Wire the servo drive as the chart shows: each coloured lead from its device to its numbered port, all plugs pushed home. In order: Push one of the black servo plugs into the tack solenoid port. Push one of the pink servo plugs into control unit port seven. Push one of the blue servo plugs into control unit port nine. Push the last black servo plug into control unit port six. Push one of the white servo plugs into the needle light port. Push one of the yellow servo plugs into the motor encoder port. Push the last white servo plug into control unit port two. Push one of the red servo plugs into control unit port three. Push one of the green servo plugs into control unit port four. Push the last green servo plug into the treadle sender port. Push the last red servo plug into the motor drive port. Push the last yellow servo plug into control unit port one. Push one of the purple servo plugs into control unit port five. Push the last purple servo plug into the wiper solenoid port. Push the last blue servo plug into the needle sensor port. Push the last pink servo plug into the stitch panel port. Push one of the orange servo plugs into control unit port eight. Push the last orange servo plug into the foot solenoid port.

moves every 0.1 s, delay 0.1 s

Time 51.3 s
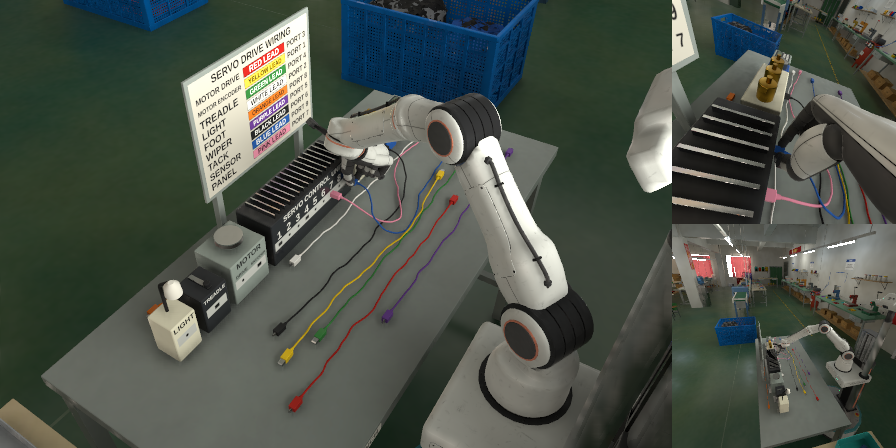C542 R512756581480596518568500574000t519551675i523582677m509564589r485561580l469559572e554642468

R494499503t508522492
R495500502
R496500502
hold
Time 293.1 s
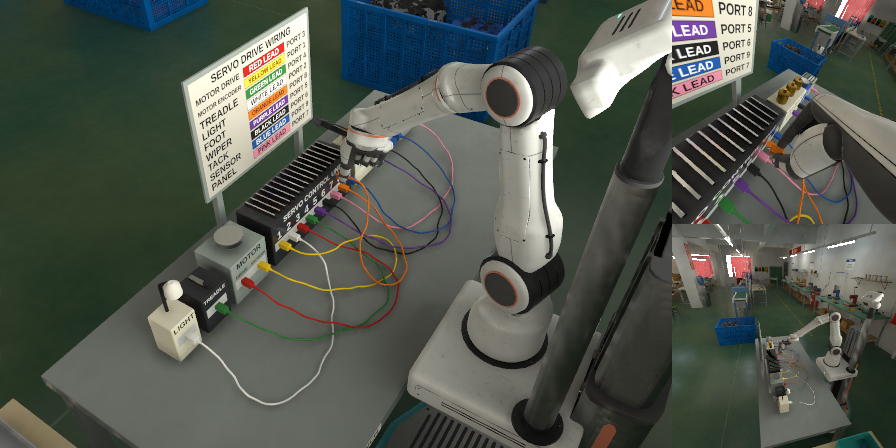C542 R510738567472596510537500593002t522549676i523580678m509564589r485561579l469560572e572618461

R538512536500510498500
R538512536500510498500
R534514537500509498500
R523521537501508498500
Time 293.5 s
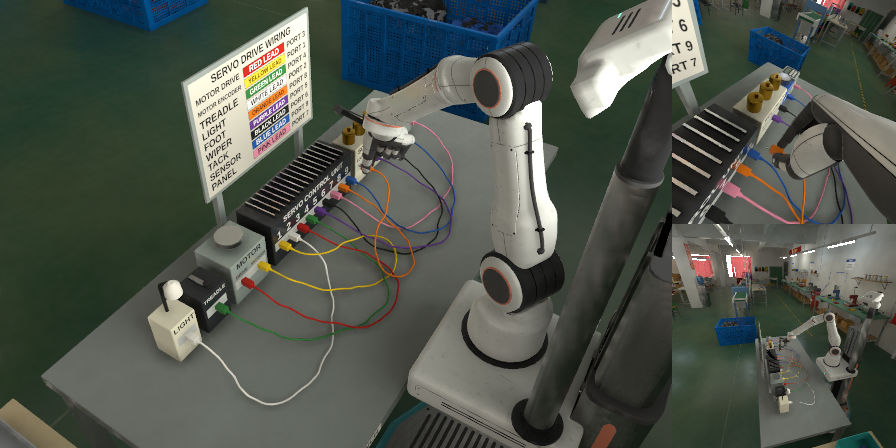C542 R524743581475596512548502588002t522549676i523580678m509564589r485561579l469560572e570620468

R510527535501506499500
R497527527501504499500
R491521516
R492512507
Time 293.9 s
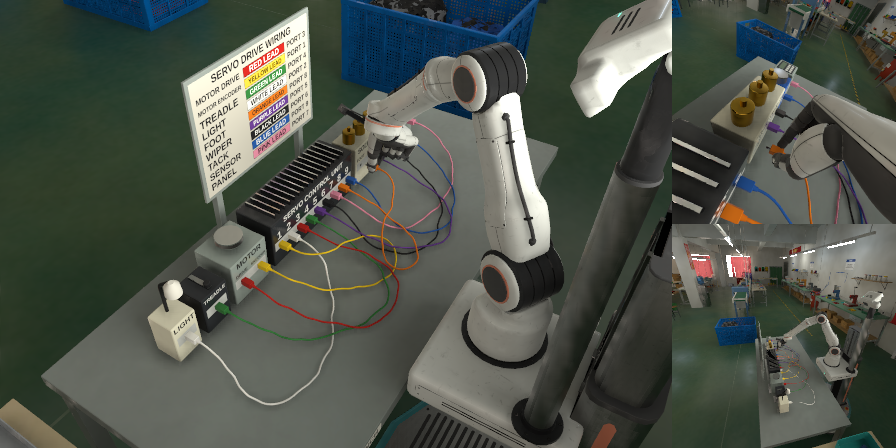C542 R526755595477597513554502584002t522549676i523580678m509564589r485561579l469560572e564629485

hold
R500499500t503518494i503482493
Rt502512497i502488496m500500499
Rt502509498i501490497
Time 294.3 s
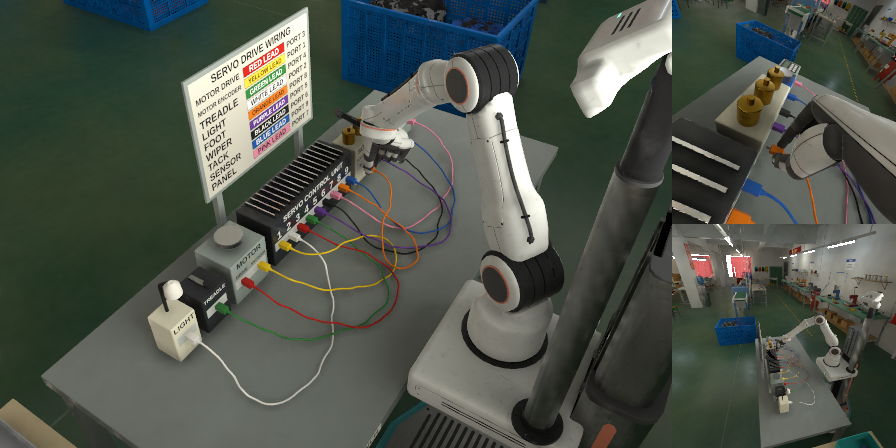C542 R525756596478597514554500584002t522549676i523580678m509564589r485561579l469560572e563629486

hold
R500499498
hold
hold
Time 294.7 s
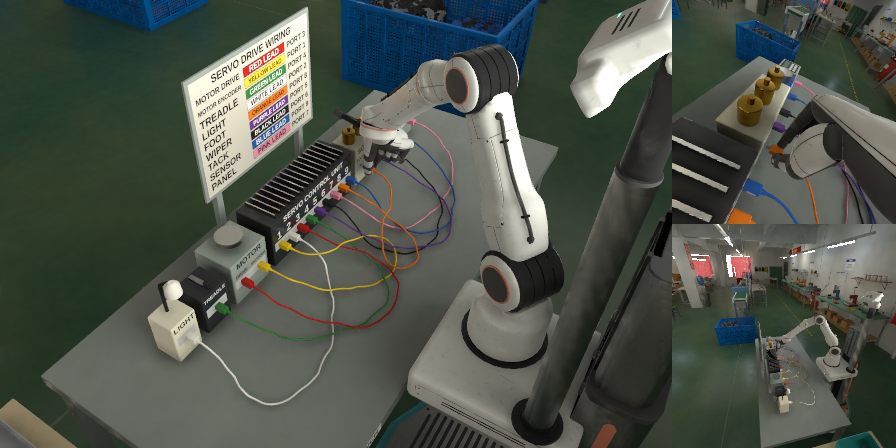C542 R525756596478596514554500584003t522548677i523580679m510564589r485561579l469560572e563629486

R501499499
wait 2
R500498500
R499497502
R498497503
R497499502
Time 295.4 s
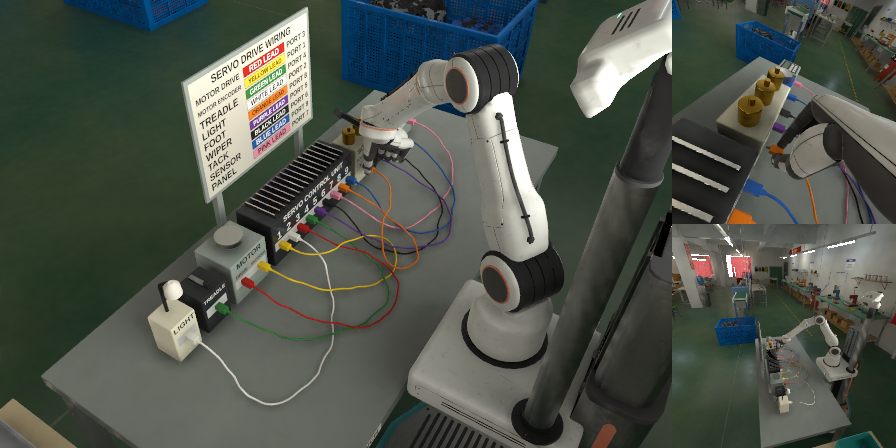C542 R525755596478596514554500584003t522548677i523580679m510564589r485561579l469560572e563629486

R496499502
R496499502
Rt501512497i502489496
Rt502514496i502487495
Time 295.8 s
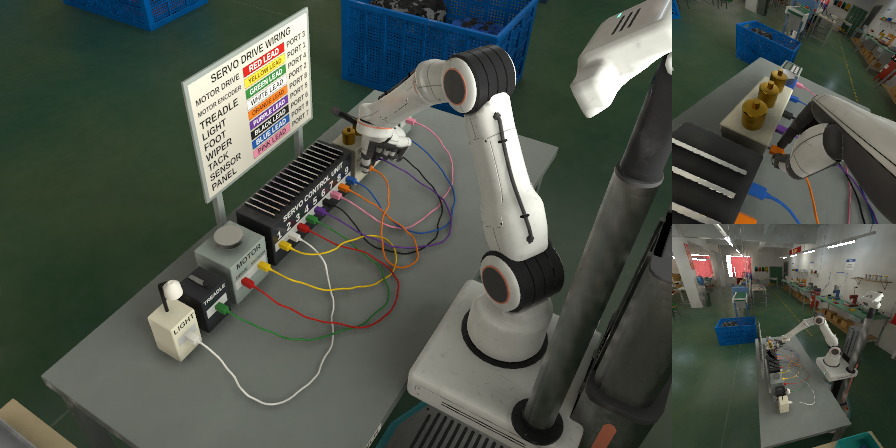C542 R524755597478597514554500584003t522548677i523580678m510564589r485561579l469560572e562630487

Rt502516495i503485494
Rt502518495i503483494
Rt503523493i504478492m500500501
R498499500501502500500t504528490i505473489
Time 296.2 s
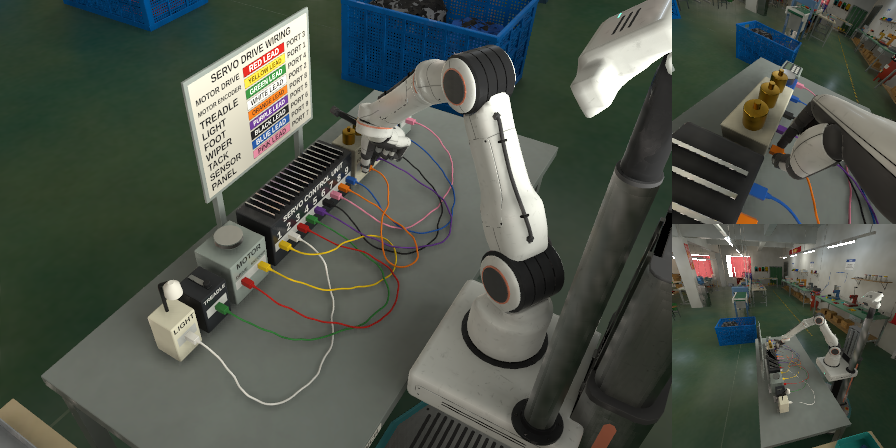C542 R523755597478597514554500584002t522549677i523580678m510564589r485561579l469560572e562630487

R497499500501504500500t504528490i505472488
R496499500500505500500t504528490i503470487
R495499499500504501500i496469486
R496499499500502501500t508526491
